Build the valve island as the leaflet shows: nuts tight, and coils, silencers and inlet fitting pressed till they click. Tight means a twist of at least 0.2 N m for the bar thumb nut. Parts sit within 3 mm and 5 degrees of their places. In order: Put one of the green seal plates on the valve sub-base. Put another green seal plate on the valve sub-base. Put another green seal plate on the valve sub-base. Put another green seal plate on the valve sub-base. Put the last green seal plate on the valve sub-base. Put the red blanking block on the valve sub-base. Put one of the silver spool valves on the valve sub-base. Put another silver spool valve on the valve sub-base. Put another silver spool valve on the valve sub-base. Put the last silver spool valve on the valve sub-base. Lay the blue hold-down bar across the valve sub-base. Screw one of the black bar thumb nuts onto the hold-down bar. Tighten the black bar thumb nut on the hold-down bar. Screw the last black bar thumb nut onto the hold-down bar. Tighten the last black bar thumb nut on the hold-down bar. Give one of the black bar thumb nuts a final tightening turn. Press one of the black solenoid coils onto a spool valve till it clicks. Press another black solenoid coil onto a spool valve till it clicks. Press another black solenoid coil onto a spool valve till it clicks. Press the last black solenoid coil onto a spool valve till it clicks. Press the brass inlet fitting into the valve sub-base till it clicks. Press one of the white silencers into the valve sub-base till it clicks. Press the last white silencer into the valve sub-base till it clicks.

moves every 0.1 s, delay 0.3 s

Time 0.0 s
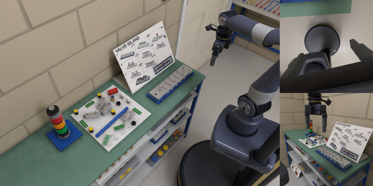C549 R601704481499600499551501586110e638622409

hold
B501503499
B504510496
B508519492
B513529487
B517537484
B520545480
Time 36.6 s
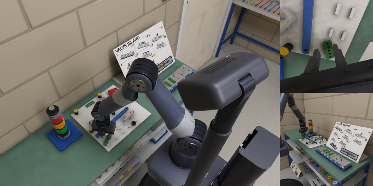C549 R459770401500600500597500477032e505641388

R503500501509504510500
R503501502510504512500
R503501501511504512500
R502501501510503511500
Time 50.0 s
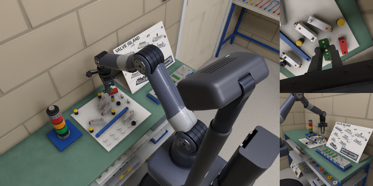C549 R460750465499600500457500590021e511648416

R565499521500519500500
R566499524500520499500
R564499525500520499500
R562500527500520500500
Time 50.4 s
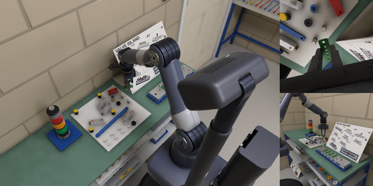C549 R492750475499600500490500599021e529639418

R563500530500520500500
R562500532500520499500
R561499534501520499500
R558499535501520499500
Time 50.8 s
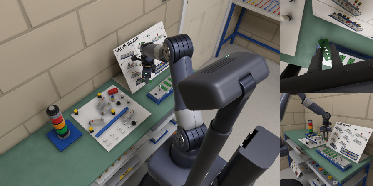C549 R516750485499600500516501599021e538639422

R558500536500520499500
R555501536500520500500
R552503534501519500500
R547506531501516499500
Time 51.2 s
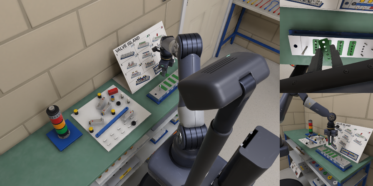C549 R542750500500600500545500589021e549642429

R534517522501512499500
R519528513501507500500
R508528505
R502521501
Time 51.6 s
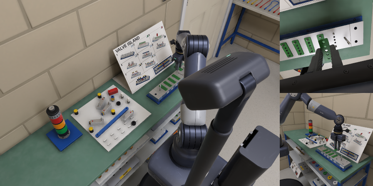C549 R565754515500600500568500574021e561653441

R499510499
R499503499
R500499499500500500500
R500499499
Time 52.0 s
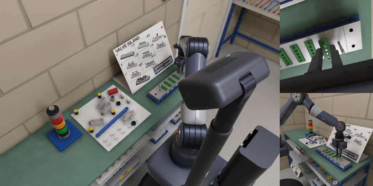C549 R567763516500600500570500572021e562658445

hold
hold
R499499499
R498499499
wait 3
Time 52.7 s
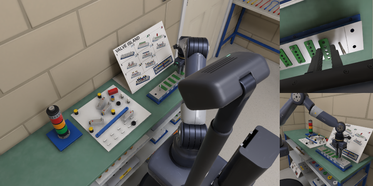C549 R566763516500600500570500572021e562658445

R501500500
R502501501
R502503501
R501504500
R500505499
R500505499
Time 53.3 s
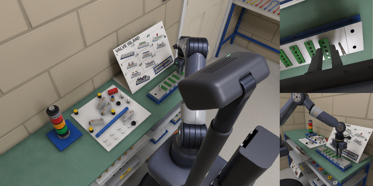C549 R567764516500600500570500572021e562658446

R500505499
R500505499
R500504499
hold
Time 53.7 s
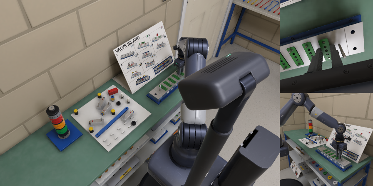C549 R567766517500600500570500572021e563660446

hold
hold
R499499499500500500510
R499499499500500500504
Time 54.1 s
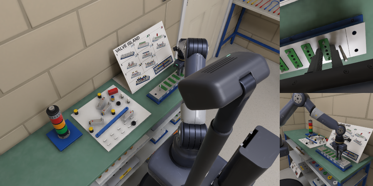C549 R567768517500600500570500572021e563661447

hold
hold
hold
hold
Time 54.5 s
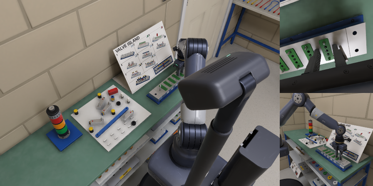C549 R567768517500600500570500572025e562661447

hold
R500489499
R500477499
R495464496500502500500
R487459490500506500507
R471468479500513500500
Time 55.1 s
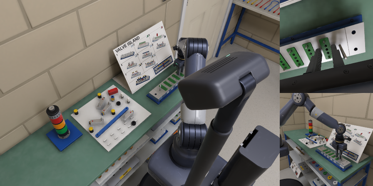C549 R567764517500600500570500572025e562660446

R456486469500520500500
R447495464500523500500
R445497462500524500500
R445498461500525500500
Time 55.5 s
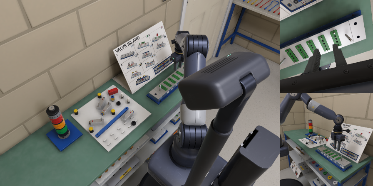C549 R558751510500600500579500561032e559650439

R444499461500526501500
R444500462500526501500
R444500462500526501500
R442500463500527501500
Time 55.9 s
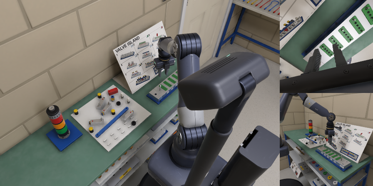C549 R534750494501600500596499528032e548642428

R441499465500527501500
R440500467500528501500
R437500470500531501500
R436500479500534501500
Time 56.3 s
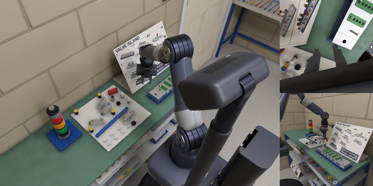C549 R506750476501600500599499484032e535637418

R437500492500536501500
R443504515500536501500
R454510534500533501500
R467523536500527501500
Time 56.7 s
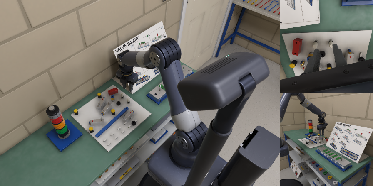C549 R478750467501600500579500439032e522641415

R478532526500519501500
R489530515500511501500
R497522507
R501511502
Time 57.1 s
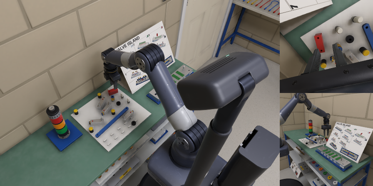C549 R463757478501600500551499414032e512652423

R501503500501500501500
hold
R501499500
hold
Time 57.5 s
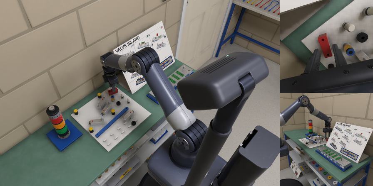C549 R461765481500600500545500411032e508660428

hold
R502499500
R502500501
hold
R501499500
hold
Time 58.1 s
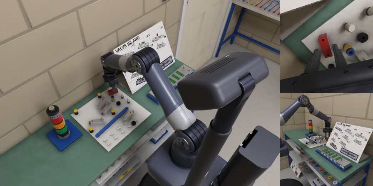C549 R461765481500600500545500411032e509660428

hold
R500508500
R500517500
R500518500
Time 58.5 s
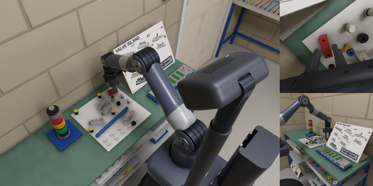C549 R461765481500600500545500411032e509660428

R501513500
R501506500
R501502499
hold
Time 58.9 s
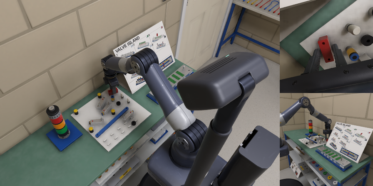C549 R461771482500600500545500411032e507663430

hold
R501499500500500500468
hold
hold
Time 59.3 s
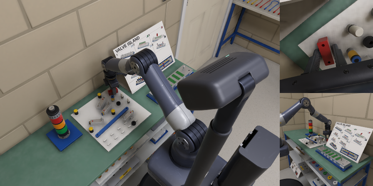C549 R461773482500600500545500411032e507664430

hold
hold
hold
R501490499
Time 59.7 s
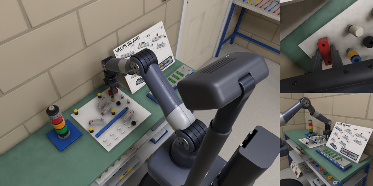C549 R461773482500600500545500411021e507664430

R502479499
R504463497
R509452494
R521452487
R534460481500498500500
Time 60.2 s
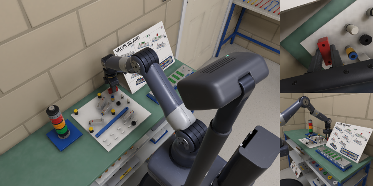C549 R462767481500600500545500411021e508662429

R548475483499491500500
R558490491499482499500
R561498503499472499500
R561499513500463499500
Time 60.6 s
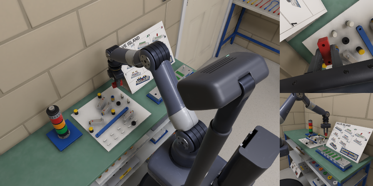C549 R472748475499600501548501412021e517647421

R560500520500460499500
R560500522500458499500
R556499523500459499500
R555499524500459499500
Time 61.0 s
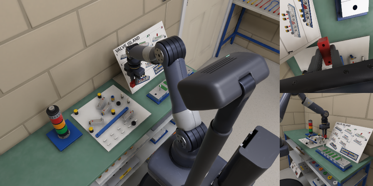C549 R498747478500600500582500443021e531639418

R555501524500459499500
R555503524500458499500
R553506524500458499500
R550511522500461499500
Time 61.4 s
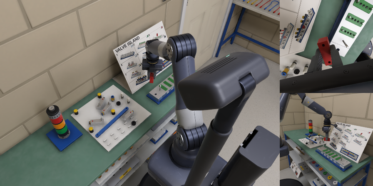C549 R522747488500600500600500500021e541638422

R543518519500467500500
R533524515500474500500
R520523509500484499500
R509518504500493499500
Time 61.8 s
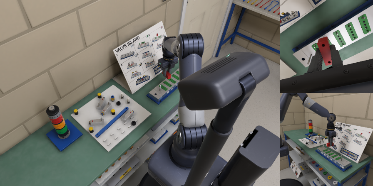C549 R545751498500600500583500556021e551642429

R502509500
hold
hold
hold
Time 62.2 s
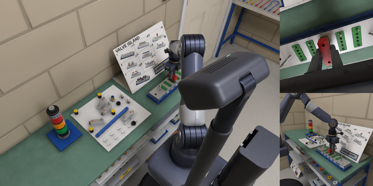C549 R552760502500600499570500572021e555648436

hold
hold
R499499499
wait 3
R501500499
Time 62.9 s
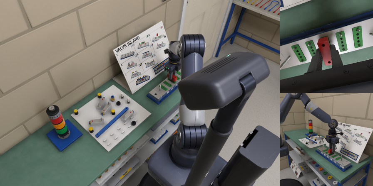C549 R552761502500600500570500572021e555648437

R502501498
R502503498
R501503499
R500504499
R500504499
R500504498
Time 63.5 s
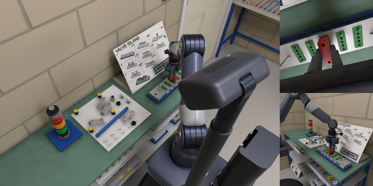C549 R552762501500600500570500572021e555648437

R499504499
R499503499
hold
hold
